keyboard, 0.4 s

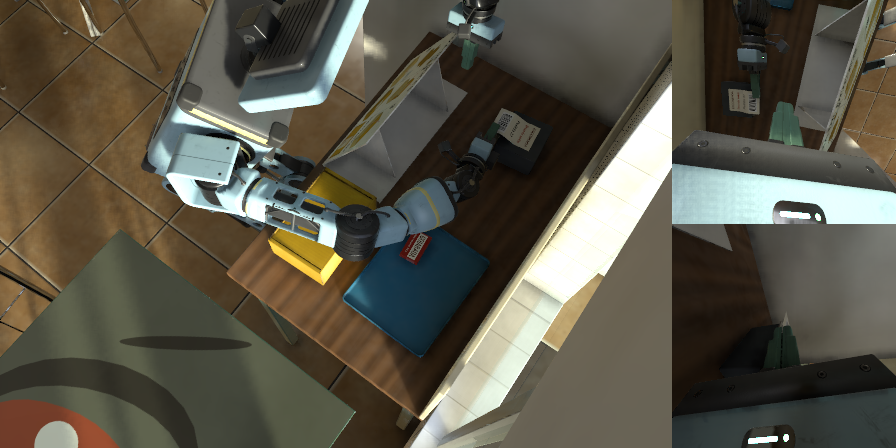R 325 1335 812, 50 14 85, 7 -99 12, 0. L 231 1119 857, -5 96 -26, -77 13 63, 0. Base. Camera 2269, -5 92 39, 100 6 0

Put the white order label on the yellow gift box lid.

R> a17 r57 s10 q1
